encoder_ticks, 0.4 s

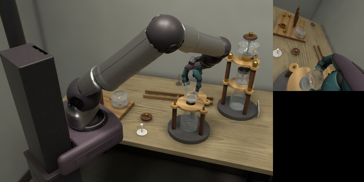R joints 60 50 55 87 -3 62 -92, 522 -96 245, -1 -1 -100, 20 98 -1, 51, tips 15 13 124, 24 78 126, 6 80 125, -10 43 56, -22 42 51. Torso joints 672. Base. Camera -327 -701 848, 56 64 -52, 74 -68 -3
2727,2612,2676,3039,2019,2757,996,51,15,13,124,24,78,126,6,80,125,-10,43,56,-22,42,51,672,0,0,2048

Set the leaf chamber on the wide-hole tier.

2728,2619,2672,3050,2017,2736,992,36,16,31,121,23,68,125,6,70,123,-11,43,55,-22,42,51,672,0,0,2048
